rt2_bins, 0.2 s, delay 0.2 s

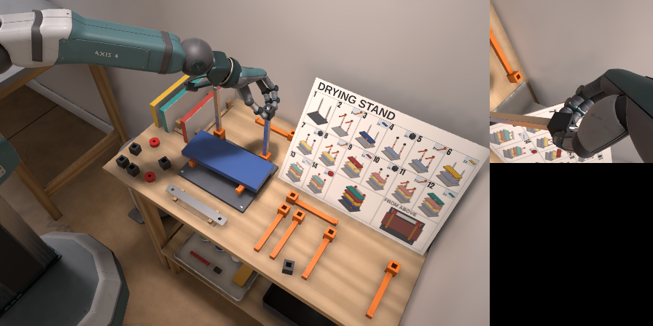R 577 605 239, 59 0 -81, 3 100 2, 19, tips 15 28 124, 24 63 126, 7 63 125. Base. Camera 888 22 874, -33 51 -79, 84 55 1

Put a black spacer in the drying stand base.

0 128 128 102 128 128 128 243 128 128 128 128 128 128 128 128 128 128 128 128
